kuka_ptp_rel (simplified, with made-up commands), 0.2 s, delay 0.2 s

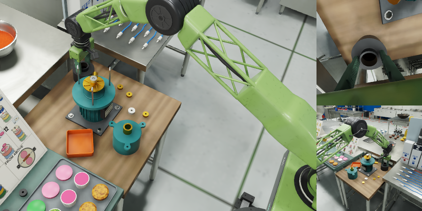R joints 8 65 66 0 49 -8, 1070 -139 62, -1 0 -100, 0 100 0, 55. Torso joints 681. Base. Camera 417 723 1190, 19 -59 -78, -88 -45 12

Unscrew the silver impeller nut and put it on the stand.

PTP_REL {A1 -0.03, A2 -1.40, A3 0.22, A4 0.03, A5 1.18, A6 5.04}
GRIP(55.0)
